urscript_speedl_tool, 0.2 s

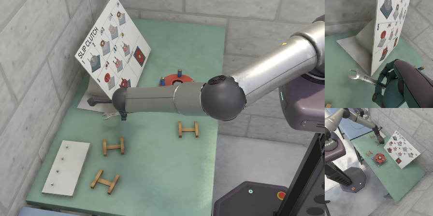R -138 948 863, -4 100 6, -3 -6 100, 2, tips 18 36 105, 19 59 109, 6 45 63, -10 43 56, -22 42 51. Base. Camera 1875, 0 73 69, 100 0 0

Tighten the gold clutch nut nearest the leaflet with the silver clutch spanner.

speedl(in_tool([0.063, -0.043, 0.072, -0.01, -0.04, 0.28]), a=5)
rq_move(254)
set_thumb([0.000, 0.000, 0.000])
set_index([0.000, 0.000, 0.000])
set_middle([0.000, 0.000, 0.000])
set_ring([0.000, 0.000, 0.000])
set_little([0.000, 0.000, 0.000])
set_base([0.000, 0.000, 0.00])
